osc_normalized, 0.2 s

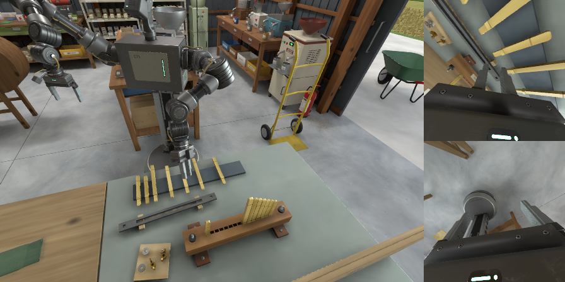R 409 -333 270, 0 0 -100, 0 -100 0, 110. L 677 299 97, 49 20 -85, -83 40 -39, 26. Base. Camera 1182 439 769, -74 -5 -67, -9 100 3

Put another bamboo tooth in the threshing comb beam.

[0.000, 0.000, 0.000, 0.000, 0.000, 0.000, -1.00, -0.171, -0.092, -0.062, 0.165, 0.253, -0.491, 0.53, 0.000, 0.000, 0.000]
